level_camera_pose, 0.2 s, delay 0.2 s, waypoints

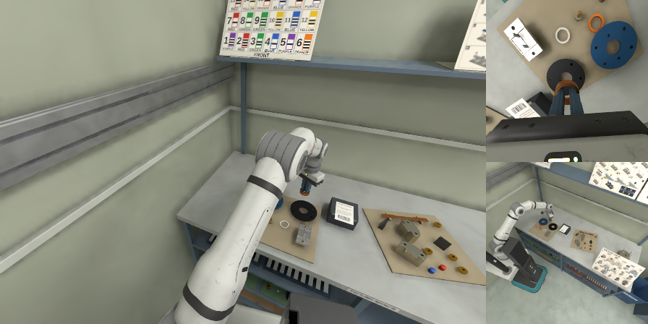R 282 608 624, 0 100 0, -59 0 81, 9. Base. Head -77 36. Camera 780, 0 59 81, 100 0 0
R570652406500600500441500581009 B500500500 E500500

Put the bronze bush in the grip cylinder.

R570652406500600500441500581014 B491500500 E501500
